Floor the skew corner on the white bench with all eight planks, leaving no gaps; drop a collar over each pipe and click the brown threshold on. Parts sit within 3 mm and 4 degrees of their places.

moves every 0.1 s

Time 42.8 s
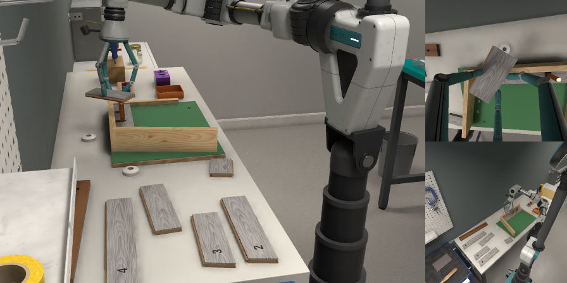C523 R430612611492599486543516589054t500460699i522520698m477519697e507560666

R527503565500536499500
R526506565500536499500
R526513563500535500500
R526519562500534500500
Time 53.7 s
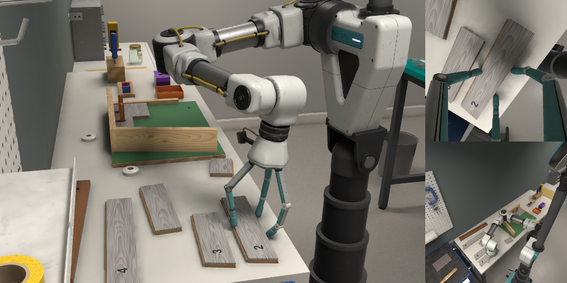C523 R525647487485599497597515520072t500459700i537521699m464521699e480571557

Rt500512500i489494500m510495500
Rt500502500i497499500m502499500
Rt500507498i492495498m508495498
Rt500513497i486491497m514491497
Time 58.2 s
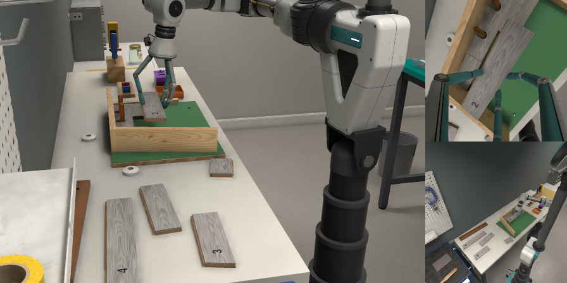C523 R460627618485599497597515520054t500460699i523520698m477520698e534556682

R503535491
R503519494
hold
R502500498500500500500
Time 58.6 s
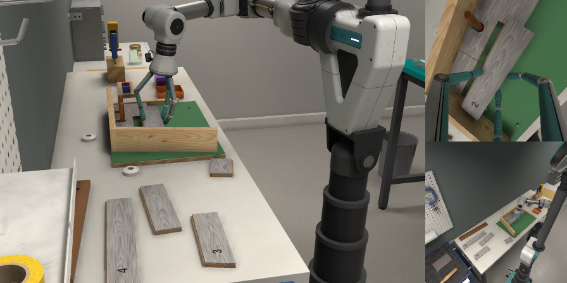C523 R460636615485599497597516520054t500460699i523520698m477520698e533556681

R502498499
hold
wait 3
R501497499
hold
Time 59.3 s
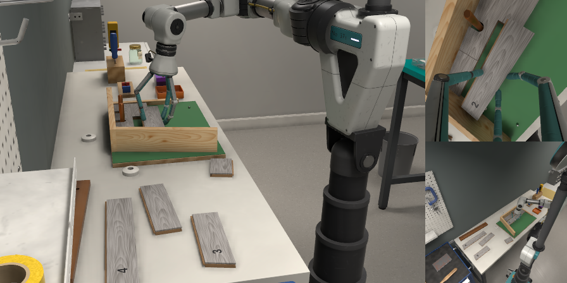C523 R460636615485599497597515521054t500460699i523520698m477520698e533556681

hold
hold
R502503497
R502508494
R502512494
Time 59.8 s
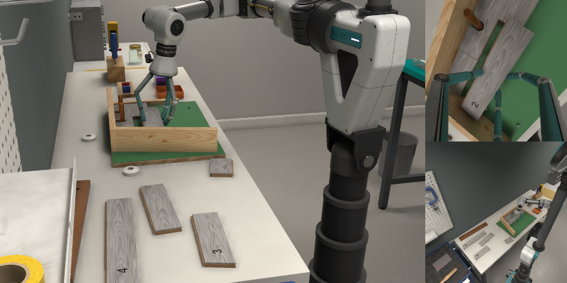C523 R461637615485599497597515520054t500460699i523520698m477520698e532556681

R501513495
R501514498
R502513499m505491498
R502509499t500509498i500494499m500494499
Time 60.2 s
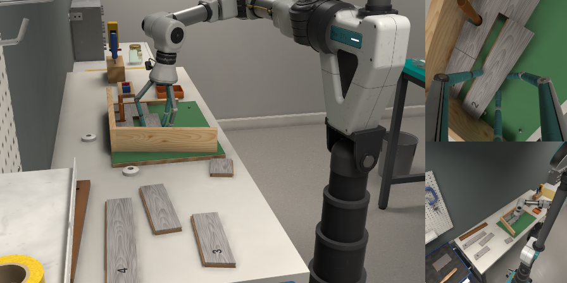C523 R460643614485599497597515521054t500460699i523520698m477520698e531557680

Rt500499500i510500501m490500501
Rt500493501i517504502m483504502
Rt500492501i517505502m482504502
Rt500492501i511504501m486505501
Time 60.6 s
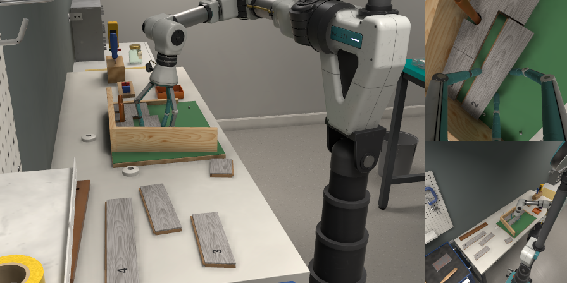C523 R461644614485599497597516520076t500454700i538522700m463522699e531557680

Rt500497500i507503500m490504500
Rt500500499i505502500m493504500
R502500500500500502500m495503500
R505497501498500509500t500501500
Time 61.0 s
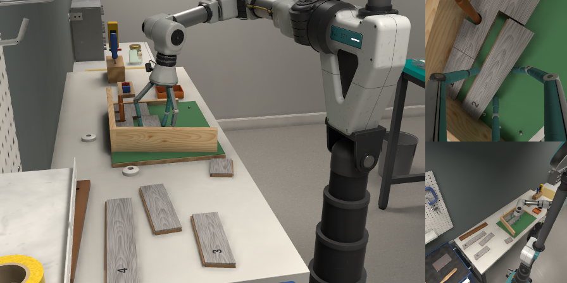C523 R460643614484599497597516520087t500452699i544524699m455524699e531557680

R508495502496500518500t500503500i499500500m501501500e541495516
R512495502494500525500t500502500i497499500m503499500e559494520
R513495502493500529500t500506499i491495499m510495499
R507497499493499529500t500511499i485492498m516491499
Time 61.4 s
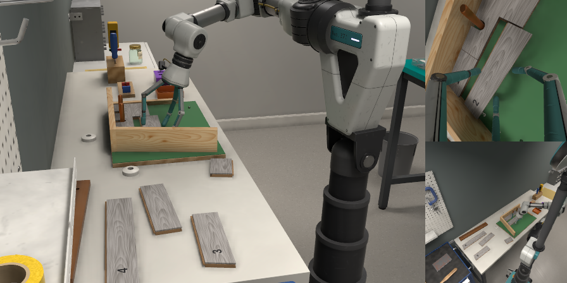C523 R461642614460591492590540519080t500455699i540523699m459523699e547555686

R500498498494499527500t500511499i486493498m514492499
R494500496496499521500t500498501i502502501m498501501
R490500496497500516500t500494502i506503502m494503502
R489500496497500512500t500494501i507503501m494504501
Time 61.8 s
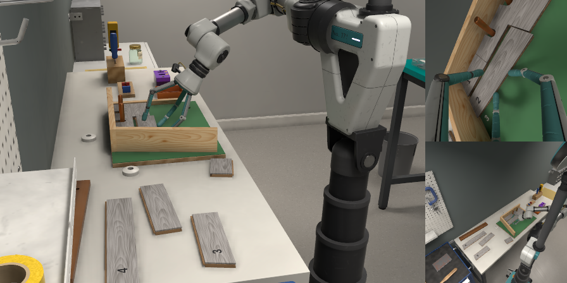C523 R459641613437577487575564516068t500459700i534521699m465520699e557554687

R490499496498500509500i503501500m498501500
R493499497499500506500
hold
Ri500498500
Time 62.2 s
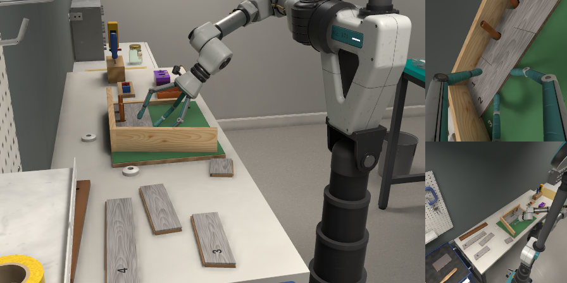C523 R456640613431571485569571515073t500457700i537523699m464523699e558555688

hold
Ri500497501m499497501
R500499499
R507497501m498497501
R514493500499500500500
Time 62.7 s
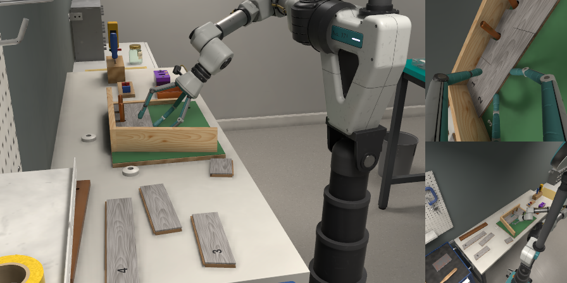C523 R457640613431571485569571515073t500457700i537521700m462521700e559555688

R517481492496498499500
R515468481491496497500t500499500i501501500m499501500e523493501
R511459465486493494500m500502500
R507455453481491492500t500498500i502502499m499502499
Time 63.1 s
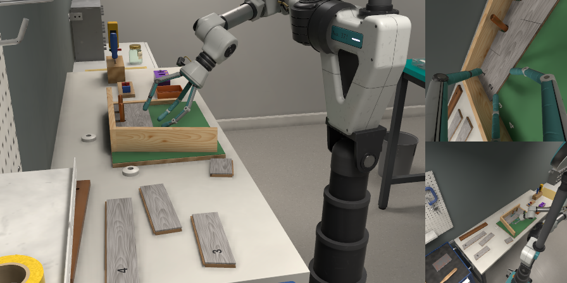C523 R461632607434571477571570512074t500457700i537521700m462521700e565553688

R506455446479489491500
R506456442478489491500t500498500i502502500m498501500
R507461439479489491500t500498500
R508468435480489490500t500497500i502501500m498502500e469508497
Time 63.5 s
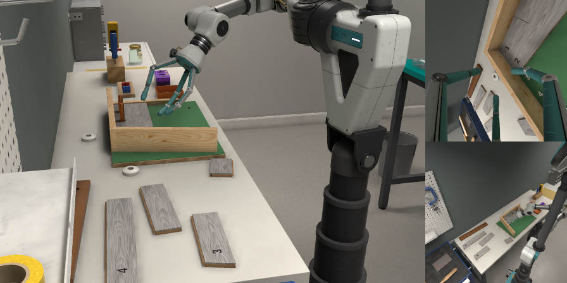C523 R465615584448569449578562504080t500454700i540523700m460523700e561551688

R508479431483489488500m499501500e456513495
R508489428487490487500t500498500i502501500m498501500
R509496425493491486500t500498500i502501500m498501500
R509499424500492486500t500498500i502502500m498501500
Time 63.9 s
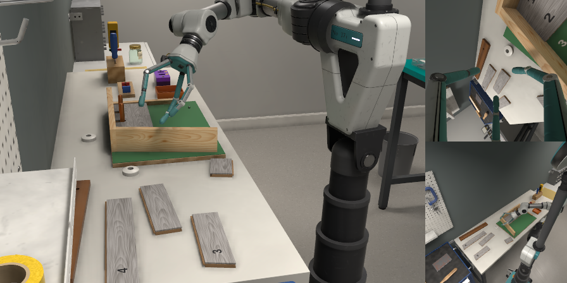C523 R468612562463567435586552504084t500452699i542524700m458524700e541556684

R510505423508494487500t500498500i502501500m498501500
R510513425516497489500t500498500i502501500m498501500
R510523428522499491500e397505420
R509530432526501493500
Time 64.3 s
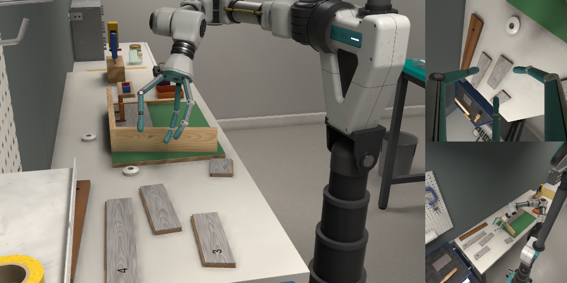C523 R472618535479582447592535517089t500449699i544525699m456525700e505560664

R509536434528501495500
R510539436530501496500
R510539440529501497500
R509536447526501497500
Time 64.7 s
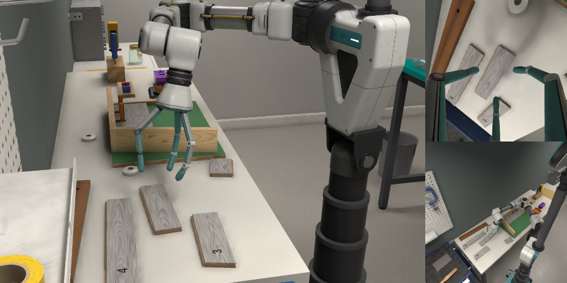C523 R474633515483596479594522526089t500449699i544525699m456525700e478559623

R507529459520501498500e481500416
R506521472515501499500e491501440
R504511485
hold
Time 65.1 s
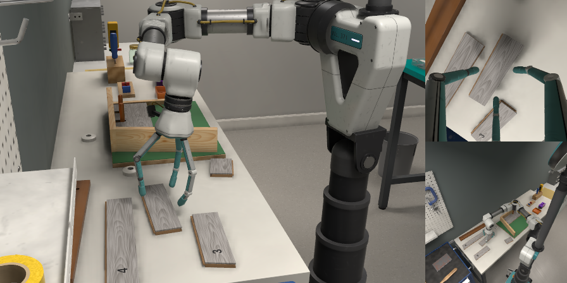C523 R476640507485599496595516528089t500449699i544525699m456525700e473559598

R502501499
R501499500500500500500
hold
hold
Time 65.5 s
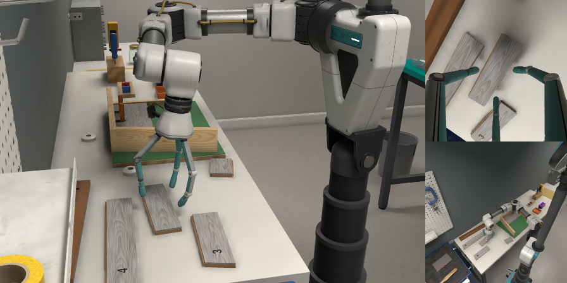C523 R476641507485599496595516528089t500449699i544525699m456525700e473560597

R501508498
R501516498
R501521498
R501518499
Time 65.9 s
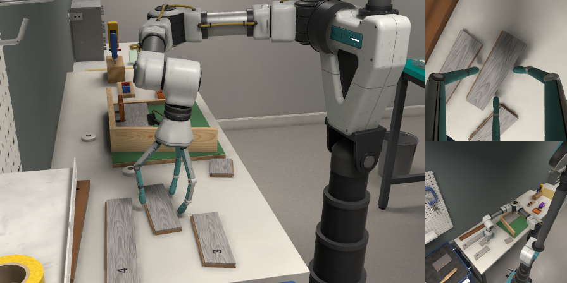C523 R475646507485599496595515528089t500449699i544525699m456525700e473562596

R502511499
hold
Rt500503500i497499500m502499500
Rt500508500i492496500m507496500
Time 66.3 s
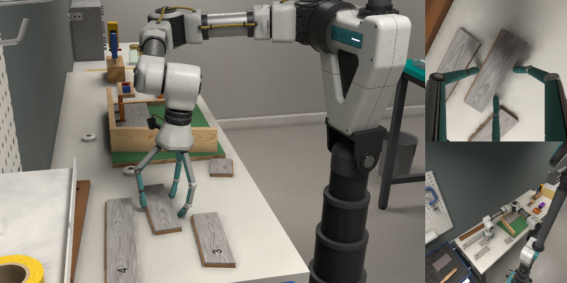C523 R476647506485599496595515528087t500451700i544525699m456525699e473563596

Rt500512500i489494500m511494500
Rt500512500i489494500m511494500
R501501500t500512500i490495500m510495500
Rt500503500i496498500m504498500
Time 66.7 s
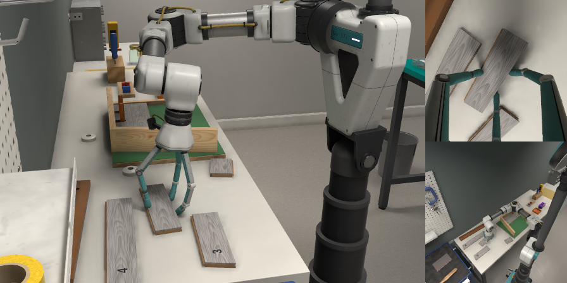C523 R476647506485599495595516528065t500460700i533521699m467521699e473563596

Rt500508498i491494498m509494498
Rt500514497i485490497m515490497
Rt500515497i485489497m515489497
R501498500
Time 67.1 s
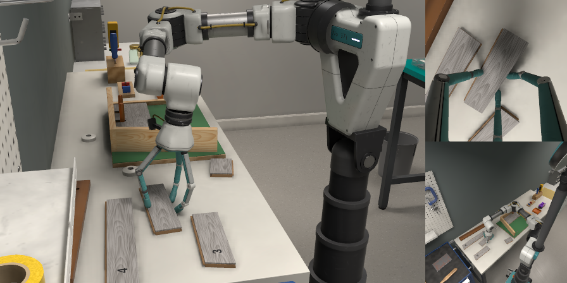C523 R476648506485599495595516528055t500460699i524519698m477519698e473563596

R501495500
R501490500
R502485499
R502481499
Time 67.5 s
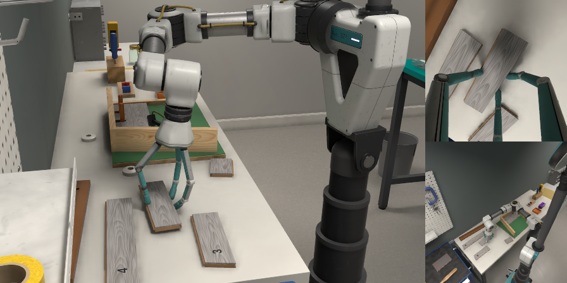C523 R476645507485599496595516528054t500460699i523519698m478519698e473562597

R502480499
R501485500
R501492500
hold
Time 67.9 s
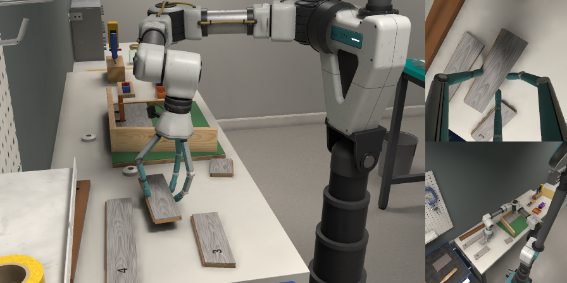C523 R476641507485599496595516528054t500460699i523519698m478519698e473560597

hold
R501493508
R500487519
R499478535
R498472547
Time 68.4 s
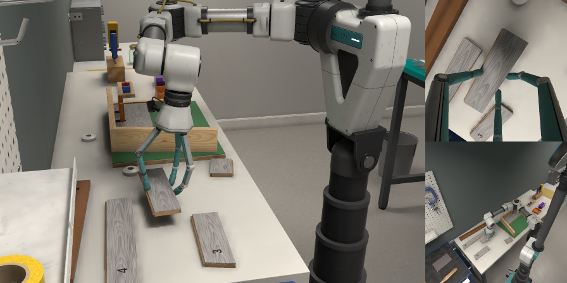C523 R475637512485599496595516528054t500460699i523519698m478519698e473558603

R497468556500501500500e512483559
R497467561
R497468563
R497471564501501500500
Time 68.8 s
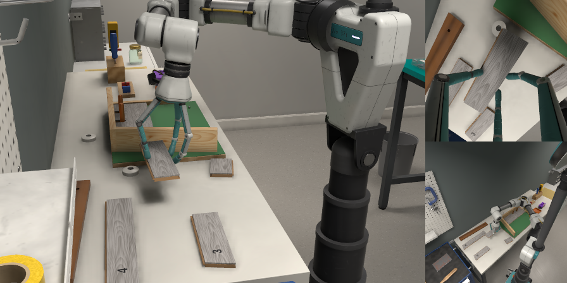C523 R474627532485599495595516527054t500460699i523519698m478519698e479553624

R496474566
R496476566501501500500
R496480567501501500500
R496483568501502500500
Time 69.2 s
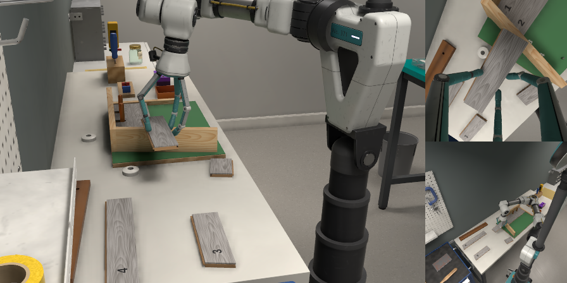C523 R472619556485599496595516526054t500460699i523519698m478519698e490551647

R496488569
R496492570
R496497570501501500500
R496500570
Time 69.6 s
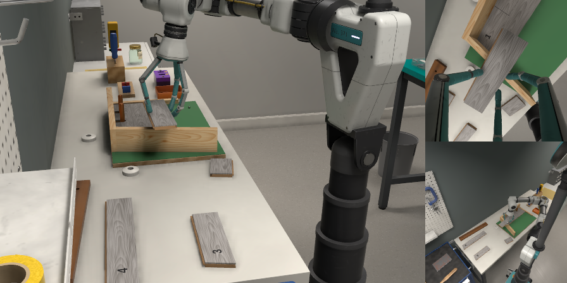C523 R470616580485599496596516524054t500460699i523519698m478519698e508553666

R496504569500502500500e563511542
R496507569e563512537
R496511568e561511532
R496514568501501501500e558509526
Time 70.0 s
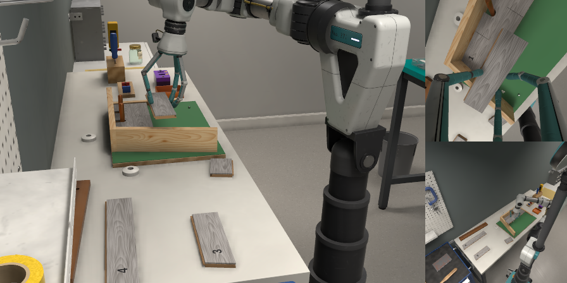C523 R468618604485599496596516523054t500460699i523519698m478519698e529557680

R496517567
R496520567
R496523565501501500500
R496525564
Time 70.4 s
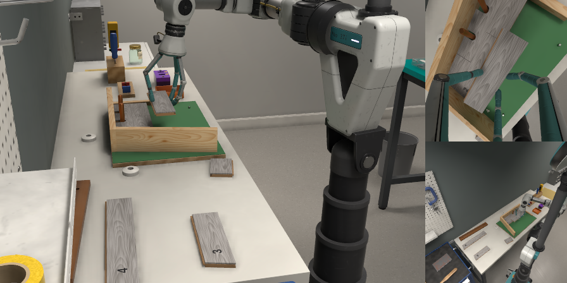C523 R466626628485599496596516522054t500460699i523519698m478519698e547558686

R496526561
R497524556500501501500
R498520545
R499514532
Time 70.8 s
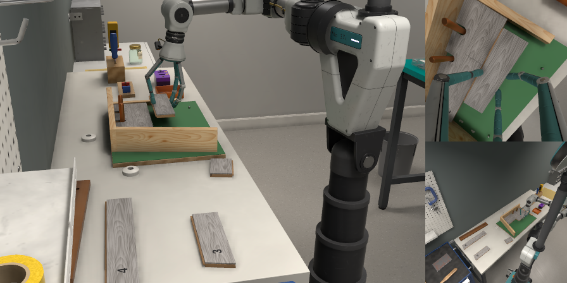C523 R465635648485599496596516521054t500460699i523519698m478519698e557557687

R500508517
R500502507
hold
hold
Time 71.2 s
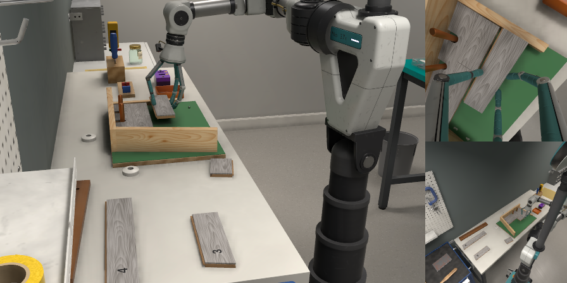C523 R464637653484599497596516521054t500460699i523519698m478519698e559557688

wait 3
R501498498
Re499513499
hold
hold
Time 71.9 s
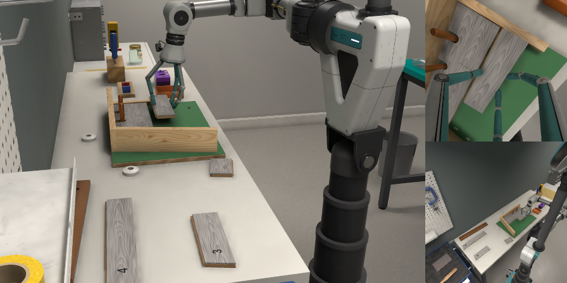C523 R464637652484599497596516521054t500460699i523519698m478519698e559560688

R501499499
hold
hold
R501503500
R502508500
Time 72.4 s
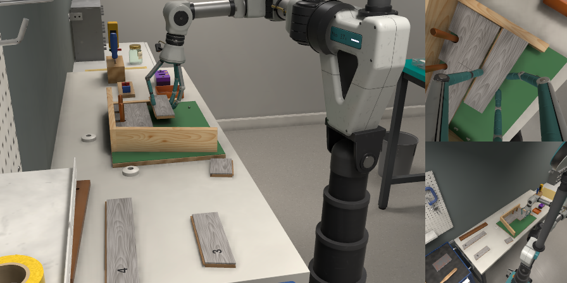C523 R464637652484599497596516521054t500460699i523519698m478519698e559560688

R502512501
R501513501500501500500
R500511502
R500510502i495491498m505491498
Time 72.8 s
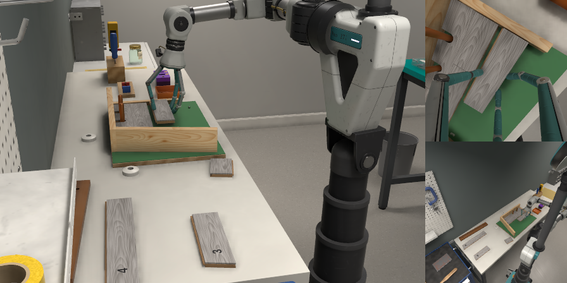C523 R464642653484599497597516520054t500460699i523519698m478519698e558560688

Rt500510498i500494499m500494499
Rt500500499i511500501m489500501
R501499499t500493500i518504501m482504501
Rt500492500i518505501m482505501
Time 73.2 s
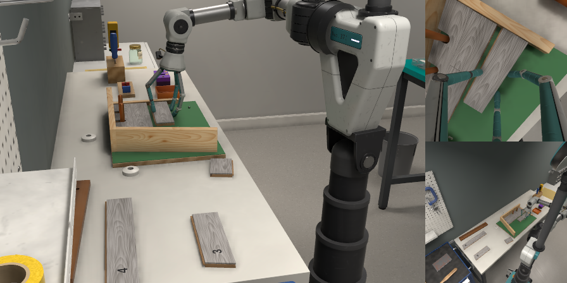C523 R464644654484599497597516520066t500458699i533520699m468520699e558560688

Rt500493501i513505501m487505501
Rt500498501i508504501m491504501
Ri506503500
R502500500500500501500t500501500
